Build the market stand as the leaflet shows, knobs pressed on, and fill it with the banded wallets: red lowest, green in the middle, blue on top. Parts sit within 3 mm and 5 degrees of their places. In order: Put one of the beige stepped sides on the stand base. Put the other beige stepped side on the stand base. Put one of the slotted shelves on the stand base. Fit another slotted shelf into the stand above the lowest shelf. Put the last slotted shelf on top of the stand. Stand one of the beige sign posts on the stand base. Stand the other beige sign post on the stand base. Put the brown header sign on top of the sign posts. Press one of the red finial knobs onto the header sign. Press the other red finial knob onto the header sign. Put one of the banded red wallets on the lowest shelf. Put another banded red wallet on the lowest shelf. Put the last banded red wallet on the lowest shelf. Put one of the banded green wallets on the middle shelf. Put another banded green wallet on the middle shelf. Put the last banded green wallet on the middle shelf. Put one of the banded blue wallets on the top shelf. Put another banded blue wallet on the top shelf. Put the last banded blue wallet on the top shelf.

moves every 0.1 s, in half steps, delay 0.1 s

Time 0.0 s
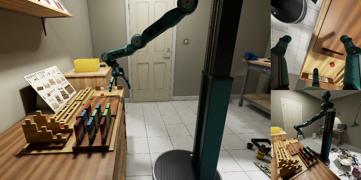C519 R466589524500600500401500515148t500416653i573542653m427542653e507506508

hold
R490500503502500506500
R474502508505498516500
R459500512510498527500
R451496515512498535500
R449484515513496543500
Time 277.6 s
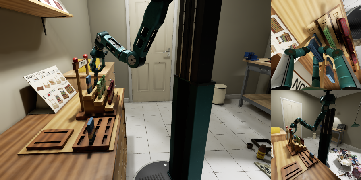C519 R430552512479598504551514415024t500477652i514508652m481511652e500528464

R490508504497500490500
R490508503497500490500
R491510501499500493500
R490510503498500495500
R492506503498500495500
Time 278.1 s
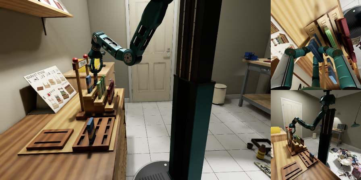C519 R427554513487599502552508415023t500478652i514508652m482511651e496526467

R497508501
R500510500
R500510500
hold
hold
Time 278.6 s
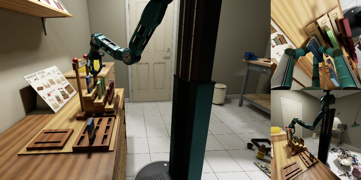C519 R426556514489599501552506415023t500478652i514508652m482511651e494525467

hold
hold
Rt500487500i506504499m493504499
Rt500490498m494504498
Rt500490498i506504499m494504498
Rt500494500i509505500m491505500
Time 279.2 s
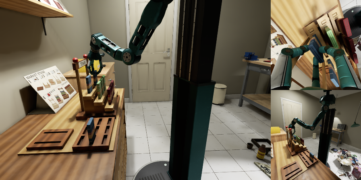C519 R426556514489599501552506415035t500469651i518510651m478513650e494525467

Rt500497502i506504501m493504502
Rm495503503
Rt500501501
Rm500500501
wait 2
R503478499
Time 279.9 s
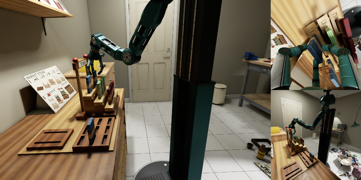C519 R426556514489599501552506415050t500465652i525515652m469518652e494525467

R507458499
R510454496
R516462487500502500500
R527476470
R537490452503504499500
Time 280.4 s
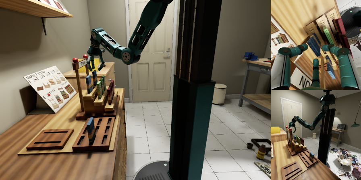C519 R429548513489599501552507415050t500465652i525515652m470518652e494524468

R543502431501506496500
R545508415
R540516400499504497500
R530520389497504497500
R519522383
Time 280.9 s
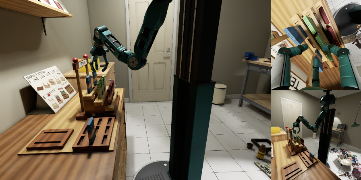C519 R439548493490599503548507413050t500465652i525515652m470518652e503531456

R509524381497500497500
R505526381
R504528383497500497500
R508532385
R510536385498498499500
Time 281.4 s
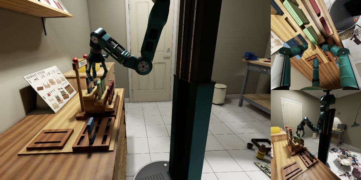C519 R443555461492600502547505412050t500465652i525515652m470518652e511534445

R511540386497498501500
R511540386497498503500
R511540386497498503500
R507540386499498504500
R504538387498498506500
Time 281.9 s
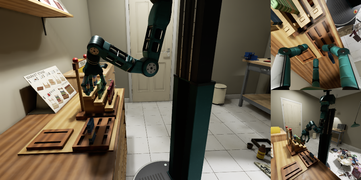C519 R446565430491600501549505413050t500465652i525515652m470518652e515535438

R508536389498496506500
R510532400499496504500
R508532415499498504500
R506534436499498504500
R506536457
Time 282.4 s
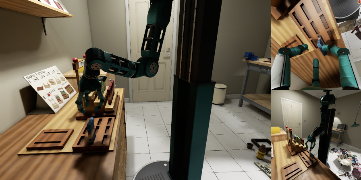C519 R447575403486599501550508414050t500465652i525515652m470518652e514534429

R505542478
R501548492
R500546500
R499534502
R499518502
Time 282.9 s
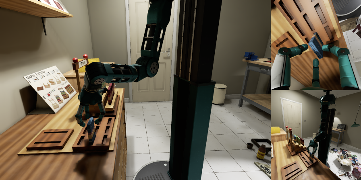C519 R448586397485599501551508414050t500465652i525515652m470518652e514533427

R500506500
hold
hold
Rt500510500i493496501m508495500
Rt500512500i491495499
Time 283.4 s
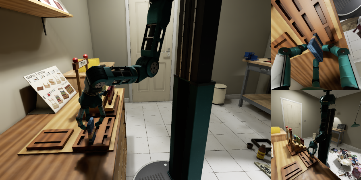C519 R448589397485599500551508414049t500465652i525515652m470517652e514533427

Rt500509500i490494498m508495500
Ri489494497
Ri490494497
Ri489494496m502499500
Rt500501500i489493495m503498500
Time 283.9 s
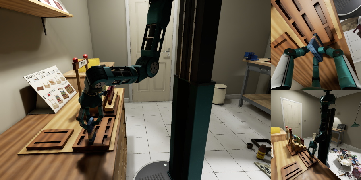C519 R448589397485599500551508414027t500476653i513508651m478513653e514533427

Rt500502499m505497499
Rt500503499m506496498
Rt500504499m507496497
Rt500505498m508496496
hold
R500496500
R500476500
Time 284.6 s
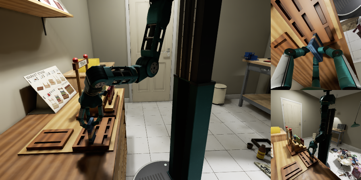C519 R448589397485599500551508414025t500477652i513508652m480512652e514533427

R499454502
R501442509
R501440520498500499500
R503450540
R505462562499500497500
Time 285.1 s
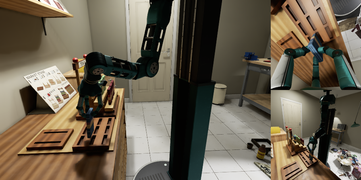C519 R448576400485599499551507414025t500477652i514508652m480511652e514533428

R513474585500502496500
R520482601498504495500
R533482610498506495500
R544478610498508495500
R547470609497508492500
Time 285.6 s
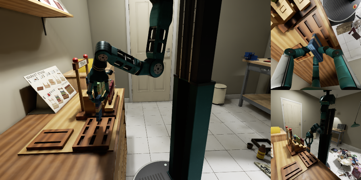C519 R454569425489599497548503412025t500477652i514508652m480511652e522536438

R544462606497508490500
R535454607500506489500
R524450607503502493500
R517448608506500496500
R515446607508500497500
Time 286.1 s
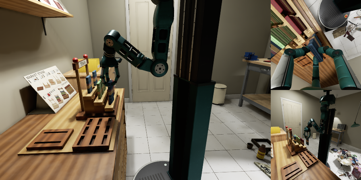C519 R464557454496600496544498410025t500477652i514508652m480511652e529537444

R511446608510498497500
R504444607511496500500
R490442600510496502500
R474442591509496504500
R455446575505496509500
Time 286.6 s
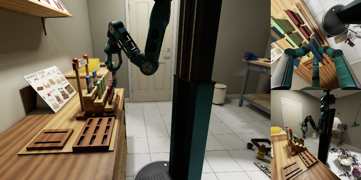C519 R465542482496600502546504411024t500477652i514508652m480511652e518536449

R436448558502494512500
R416454542498494514500
R404462528496494516500
R407480516492494514500
R417502508493496512500
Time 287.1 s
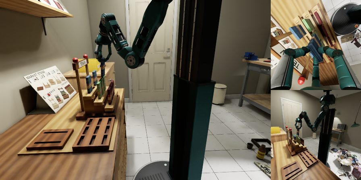C519 R444531495485599500550508414024t500477652i514508652m480511652e499529461

R435530502494498510500
R451548498494500509500
R471562497
R486564497499500504500
R494556498
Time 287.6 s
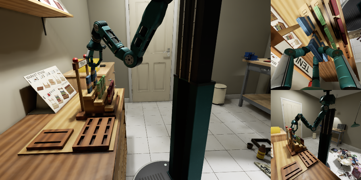C519 R430541495479598495551507414024t500477652i514508652m480511652e497528461

R498540499
R501520498
R501506498
hold
hold
hold
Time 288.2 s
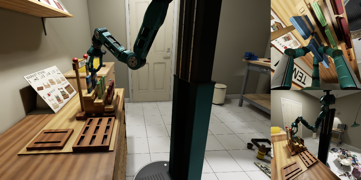C519 R430548495478597495551507414024t500477652i514508652m480511652e501530459

R501498498501498496500
R499500497503496493500
R496504499500498494500
R498508499
R500510500
R502512501
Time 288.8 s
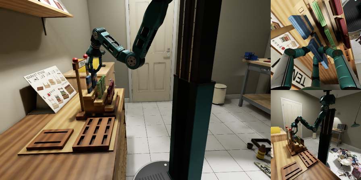C519 R430549494482598495553506415024t500477652i514508652m480511652e500529459

R502510501
R503508503
R506504507
R504502506503500499500
R498502499504500495500
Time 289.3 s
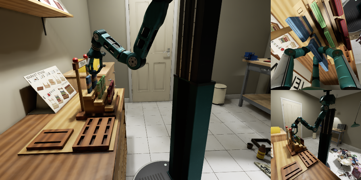C519 R430552495482598495552506415024t500477652i514508652m480511652e501530459

R491504494503500493500
R489506496504500491500
R489506496504500491500
R489506496503500493500
R493506497503500493500
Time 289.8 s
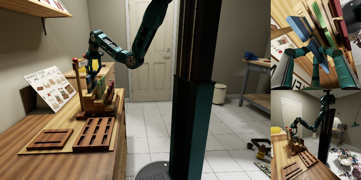C519 R429553495488599498553505415024t500477652i514508652m481511652e498529459

R493506495503500493500
R493506495502500494500
R494508498
R498512499
R500512500
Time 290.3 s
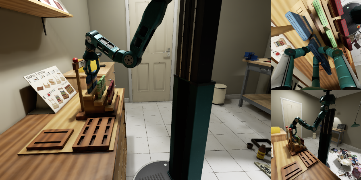C519 R427555494493600500553504415024t500477652i514508652m481511652e495527458

hold
hold
R500504500
R500504500
Rt500491500i503502499m493504500
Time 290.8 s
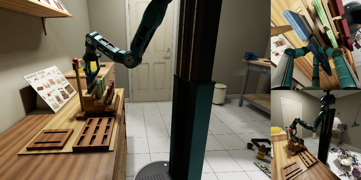C519 R427556494493600500553504415024t500477652i514508652m481511652e496528458

Rt500488499i506504499m493504499
Rt500489498i506504499m494504498
Rt500491499i507504499m492505499
Rt500497501i508505501m494503501
Rt500500502i506503502m496502502
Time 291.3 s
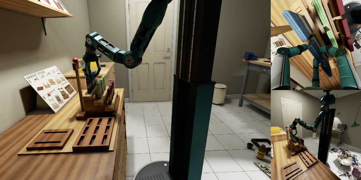C519 R427556494493600500553504415043t500464650i520511650m473516650e496528458

Rt500502502
Rt500502501
hold
hold
R502480501
R504462501
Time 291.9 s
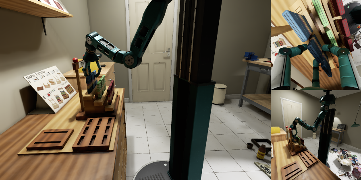C519 R427556494493600500553504415050t500465653i526515652m469518652e496528458

R507460503
R517470505500502500500
R533480513501506503500
R550490520502512505500
R568496525503516508500
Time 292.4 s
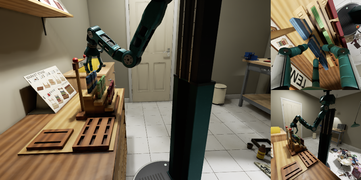C519 R431548495492600501551505414050t500465653i526515652m469518652e496528459

R581496530506518511500
R593494537508522512500
R599494542508524512500
R596496539508524512500
R588496533507522509500
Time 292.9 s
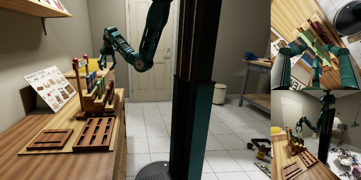C519 R453546504483598509534514407050t500465653i526515652m469518652e513534456

R574496530508520507500
R559498526506518507500
R545500518504514506500
R530498512503510503500
R515498506
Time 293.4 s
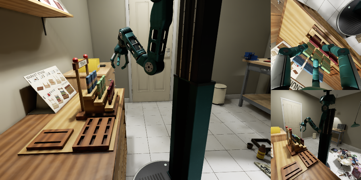C519 R471546512477596518516522404050t500465653i526515652m469518652e525537451

hold
hold
hold
hold
hold
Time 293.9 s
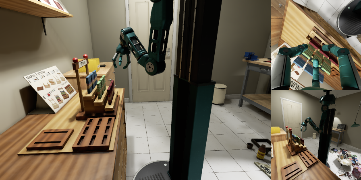C519 R473545513477595519514522403050t500465653i526515652m469518652e526537450

hold
hold
hold
hold
hold
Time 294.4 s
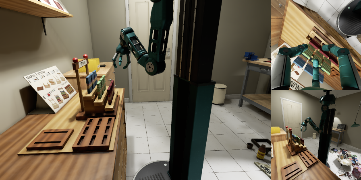C519 R473545513477595519514522403050t500465653i526515652m469518652e526537451

hold
hold
hold
hold
hold
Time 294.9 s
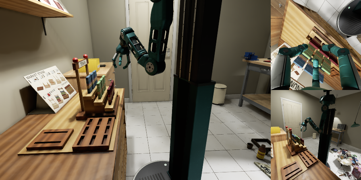C519 R473545513477595519514522403050t500465653i526515652m469518652e526537451

done
